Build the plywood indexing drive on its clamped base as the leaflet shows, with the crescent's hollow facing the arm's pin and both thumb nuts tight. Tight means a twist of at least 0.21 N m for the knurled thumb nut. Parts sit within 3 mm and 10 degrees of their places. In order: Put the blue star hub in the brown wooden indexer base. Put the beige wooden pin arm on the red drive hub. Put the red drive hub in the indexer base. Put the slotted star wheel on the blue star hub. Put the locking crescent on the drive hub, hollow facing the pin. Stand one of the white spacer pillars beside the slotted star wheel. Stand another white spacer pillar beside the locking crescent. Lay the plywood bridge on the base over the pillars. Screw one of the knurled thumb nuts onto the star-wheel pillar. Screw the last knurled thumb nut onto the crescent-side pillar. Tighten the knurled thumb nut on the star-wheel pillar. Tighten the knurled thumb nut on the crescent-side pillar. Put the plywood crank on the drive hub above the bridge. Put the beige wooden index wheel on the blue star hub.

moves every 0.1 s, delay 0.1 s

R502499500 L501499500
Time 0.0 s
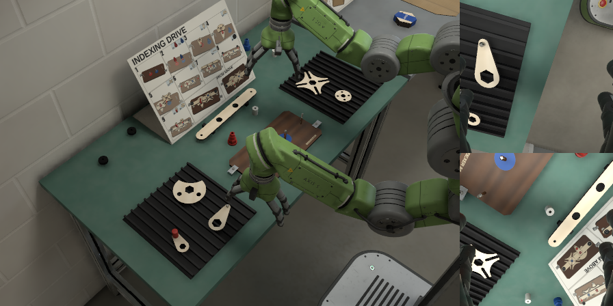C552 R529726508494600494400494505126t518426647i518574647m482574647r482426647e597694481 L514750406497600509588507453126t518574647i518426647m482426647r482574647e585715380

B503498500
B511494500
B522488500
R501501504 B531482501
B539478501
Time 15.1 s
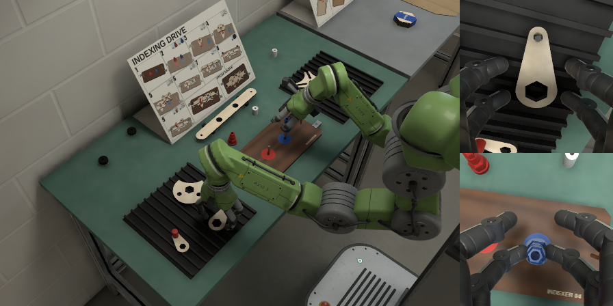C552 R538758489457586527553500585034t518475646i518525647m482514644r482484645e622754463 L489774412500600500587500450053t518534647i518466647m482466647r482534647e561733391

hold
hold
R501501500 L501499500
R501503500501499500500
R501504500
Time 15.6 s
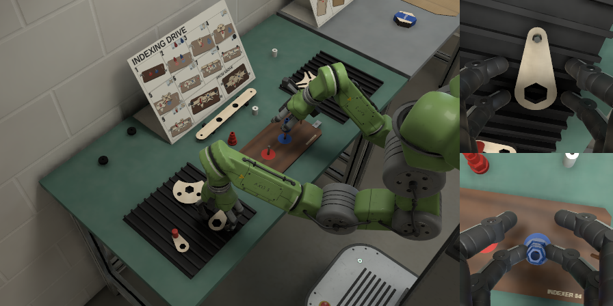C552 R538759489457586527553500585034t518475646i518525647m482514644r482484645e622755463 L489774412500600500587500450053t518534647i518466647m482466647r482534647e561733391

R501505500500499501500
R502505499
R502505500
R501505500
R501505500
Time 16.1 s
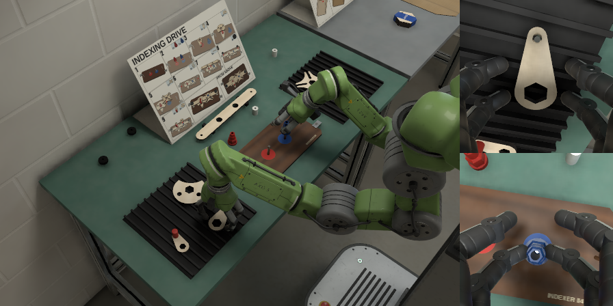C552 R537762489456586526552500586034t518475646i518525647m482514644r482484645e624756462 L489774412500600500587500450053t518534647i518466647m482466647r482534647e561733391

R502505500
R502505500
R501505500
R501504500
R501504500
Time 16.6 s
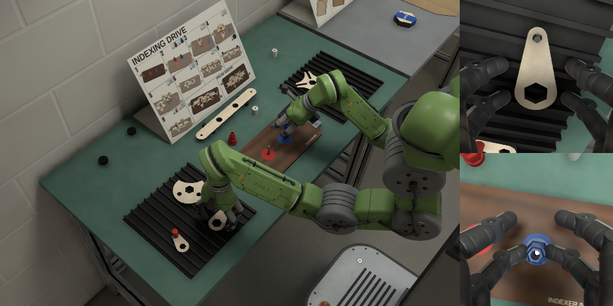C552 R537765489456586526552500586034t518475646i518525647m482514644r482485645e626757462 L489774412500600500587500450053t518534647i518466647m482466647r482534647e561733391

R502505500
R501505500
R501505500
R501505500
R501505500
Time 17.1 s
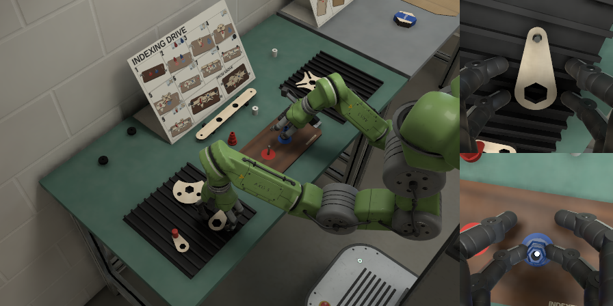C552 R538768489456586526552500586034t518475646i518525647m482515644r482485645e628757462 L489774412500600500587500450053t518534647i518466647m482466647r482534647e561733391

R501505500
R501505500
R501504500
hold
hold
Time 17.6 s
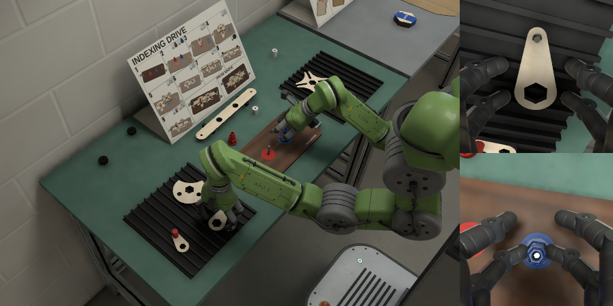C552 R538770489456586526552500586034t518475646i518525647m482515644r482485645e629758461 L489774412500600500587500450053t518534647i518466647m482466647r482534647e561733391

Lt500497500i500503500m500503500r500497500
L500499500t500491500i500508500m500508500r500492500
Lt500488500i500512500m500512500r500488500
Lt500488500i500512500m500512500r500488500
L501500500t500489500i500512500m500504500r500496500
Lt500494500i500505500m500498500r500501500
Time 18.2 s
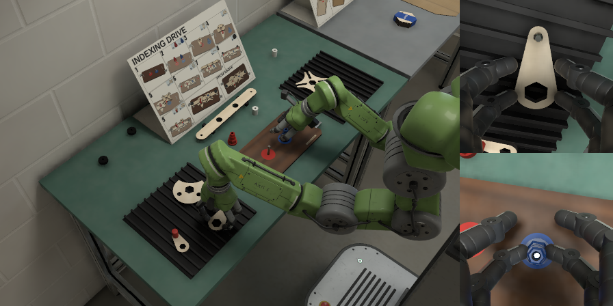C552 R538770489456586526552500586034t518475646i518525647m482515644r482485645e629758461 L489774412499600500587500450030t518522647i518476647m482474647r482526647e561733391

L502503500t500499500i500505500
Lt500495498i500506498m500509498r500491498
L501503500t500493497i500509497m500513497r500488497
L501504500
L502504499500500499500t500495498i500508497m500511497r500489497
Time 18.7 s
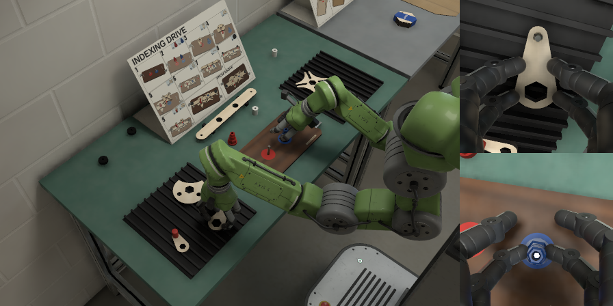C552 R538770489456586526552500586034t518475646i518525647m482515644r482485645e629758461 L489774412499600500587501450016t518515646i518483646m482477646r482524646e561733391

Lt500494498i500510496m500512497r500488497
Lt500493498i500511496m500513496r500486496
Lt500492497i500513495m500515496r500485496
Lt500491497i500514495m500516495r500484495
Lt500491496i500515494m500518494r500482494
Lt500490496i500517493m500519494r500481494
Lt500489495i500518492m500520493r500480493
Rm500508500r500493500 Lt500488495i500519492m500522493r500478493
Rm500506498r500494498 Lt500487494i500520491m500523492r500477492
Rm500506498 Lt500486494i500522490m500524491r500476491
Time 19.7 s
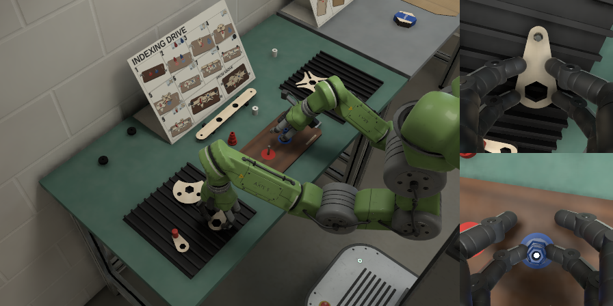C552 R538770489456586526552500586034t518475646i518525647m482516644r482484644e629758461 L489774412499600500587501450016t518515646i518483646m482476646r482524646e560733391

Rm500509500r500492500 Lt500485493i500523489m500525490r500475490
Rm500507503r500493502 Lt500484493i500524489m500527490r500473490
Rm500503503r500495503 Li500525488m500528489r500472489
Rm500501502 Lt500483492i500527487m500529488r500471488
Rm500500501 Lt500482491i500528486m500530487r500470487
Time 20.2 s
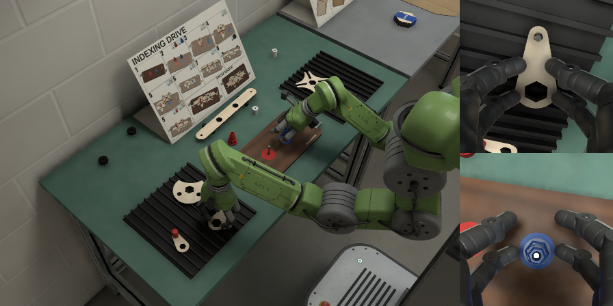C552 R538771489456586526552500586034t518475646i518525647m482526645r482473645e629758461 L489774412499600500587501450016t519515646i518483646m482476646r482524646e561733391

Rm500500501r500501501
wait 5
R500500499
hold
hold
hold
R501486500m500499500r500501500
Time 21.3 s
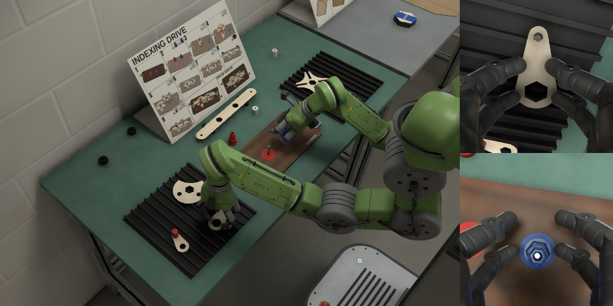C552 R537771489456586526552500586034t518475646i518525647m482526646r482474647e629758461 L489774412499600500587501450016t519515646i518483646m482476646r482524646e561733391

R499473500
R489466499500499500500
R477466498500498499500
R464476497500497499500
R455489497500496500500
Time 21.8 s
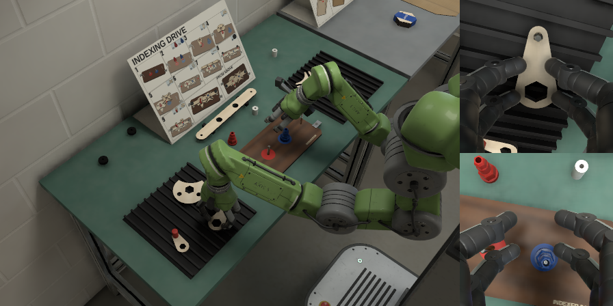C552 R530756489456586526550500587034t518475646i518525647m482525646r482475647e618753463 L489774412499600500587501450016t519515646i518483646m482476646r482524646e561733391

R451498497500495500500
R451501497500495501500
R454503497499495501500
R459506497499496501500
R468509497
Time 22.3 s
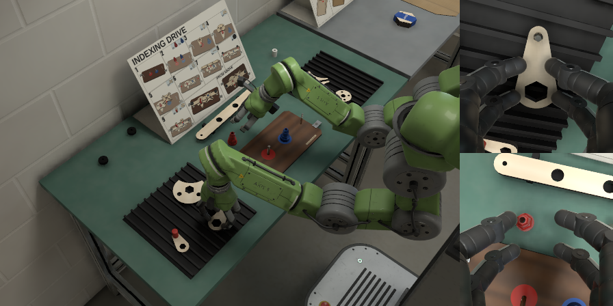C552 R504756487456587521542500591034t518475646i518525647m482525646r482475647e599742465 L489774412499600500587501450016t519515646i518483646m482476646r482524646e561733391

R478510498500499502500
R490506499
R498502500
R501501500
hold
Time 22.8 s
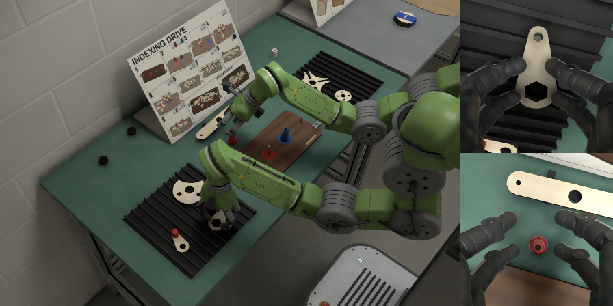C552 R496759487454586521541500591034t518475646i518525647m482525646r482475647e594737465 L489774412499600500587501450016t519515646i518483646m482476646r482524646e561733391

R501501500
R501504500500497500500
R501507500500493500500
R500512500500490500500
R500516500500490500500
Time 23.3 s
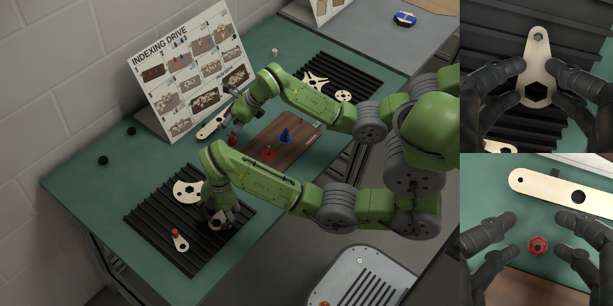C552 R496762487453586517535500594034t518475646i518525647m482525646r482475647e595738465 L489774412499600500587501450016t519515646i518483646m482476646r482524646e561733391

R501519500500493501500
R501518500
R501514500
R501510500
R501506499
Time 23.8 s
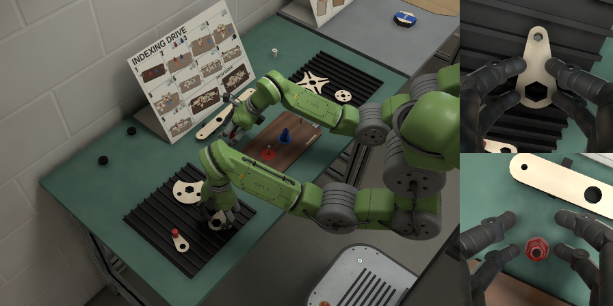C552 R496771486451586513527500596034t518475646i518525647m482525646r482475647e598741466 L489774412499600500587501450016t519515646i518483646m482476646r482524646e561733391

hold
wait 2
Rm500494502r500507501
Rm500486496r500514496
Rm500486496r500514496
Rm500486495r500514495
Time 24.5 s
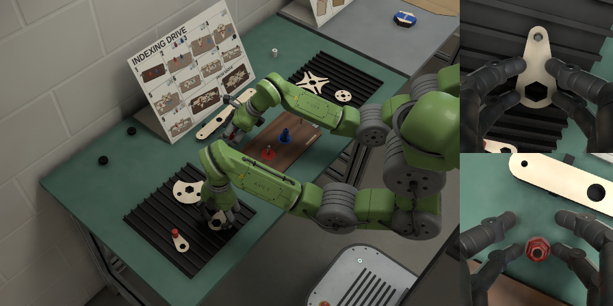C552 R496772486451586513527500596034t518475646i518525647m482520647r482481647e599742466 L489774412499600500587501450016t519515646i518483646m482476646r482524646e561733391

Rm500487494r500513494
hold
Rm500487494
Rr500512495
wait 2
R501484500
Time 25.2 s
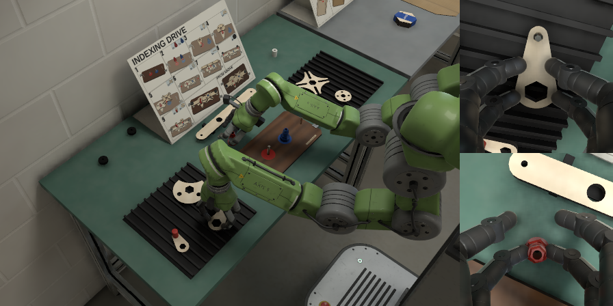C552 R496772486451586513527500596034t518475646i518525647m482515644r482485644e599742466 L489774412499600500587501450016t519515646i518483646m482476646r482524646e561733391

R502467500
R506454497500501500500
R513450494500502499500
R530465485500506499500
R545486477500509500500
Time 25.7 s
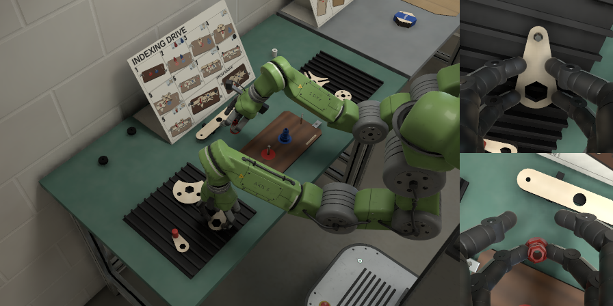C552 R498754485451586514528500596034t518475646i518525647m482515644r482485644e595738466 L489774412499600500587501450016t519515646i518483646m482476646r482524646e561733391

R550502475500509500500
R545510477500507499500
R534516483500505499500
R522517490
R511512495
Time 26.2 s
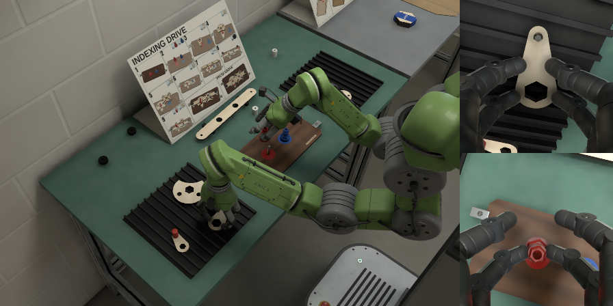C552 R521754474452585521541501591034t518475646i518525647m482515644r482485644e611749459 L489774412499600500587501450016t519515646i518483646m482476646r482524646e561733391

hold
hold
hold
R501500500500500499500
R501501499501501498500
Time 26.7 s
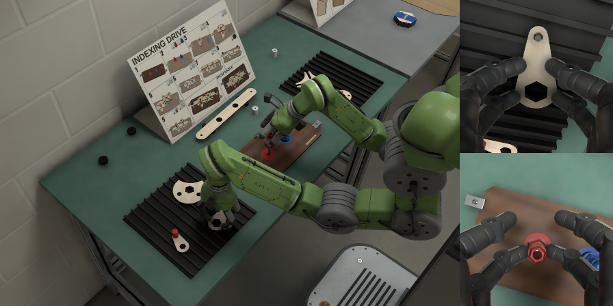C552 R523758473453586521541500591034t518475646i518525647m482515644r482485644e614751458 L489774412499600500587501450016t519515646i518483646m482476646r482524646e561733391

R500503499501502498500
R500505499501502499500
R500505500
R501505500
R501505500
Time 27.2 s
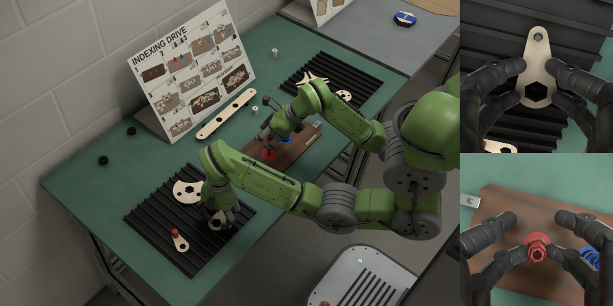C552 R523760473456587523544498590034t518475646i518525647m482515644r482485644e613750457 L489774412499600500587501450016t519515646i518483646m482476646r482524646e561733391

R501505500
R501505500
R501505500
R501505499
R501504500
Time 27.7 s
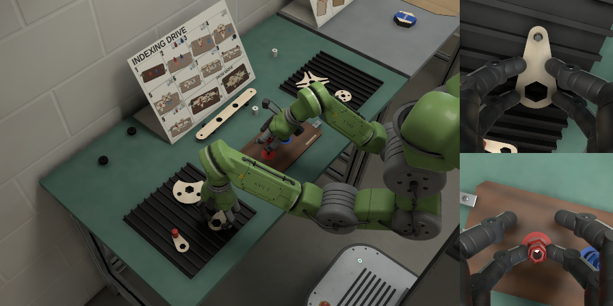C552 R523763473456587523544498590034t518475646i518525647m482515644r482485644e615751457 L489774412499600500587501450016t519515646i518483646m482476646r482524646e561733391

R501504500
R501505500
R501505500
R501505500
R501506499
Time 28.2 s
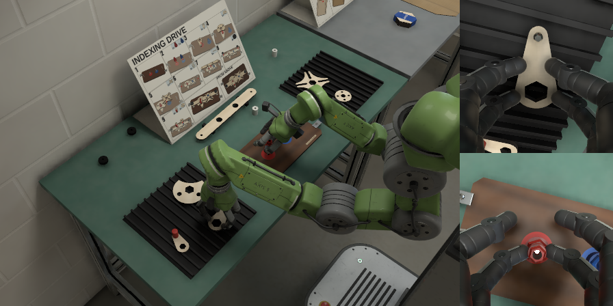C552 R523766473456587523544498590034t518475646i518525647m482515644r482485644e616752457 L489774412499600500587501450016t519515646i518483646m482476646r482524646e561733391

R501505499
R501505500
R501505500
R500505500
R500505500
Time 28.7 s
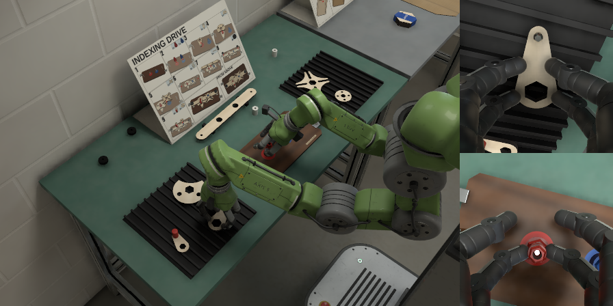C552 R523769473456587523544498590034t518475646i518525647m482515644r482485644e618753457 L489774412499600500587501450016t519515646i518483646m482476646r482524646e561733391

R501504500
hold
hold
Rm500508500r500492500
Rm500506498r500494498
Rm500506498r500494498
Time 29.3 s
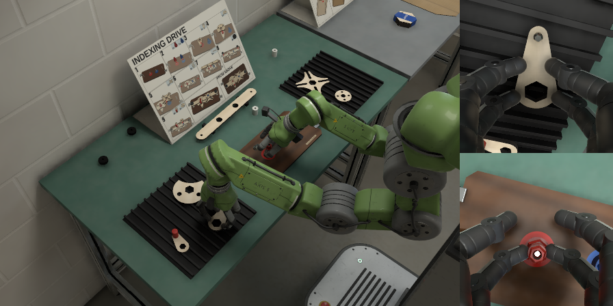C552 R523770473456587523544498590034t518475646i518525647m482516644r482485644e618754457 L489774412499600500587501450016t519515646i518483646m482476646r482524646e561733391

Rm500510500r500491500
Rm500507503r500492503
Rm500503503r500496503
hold
Rm500499502r500501502
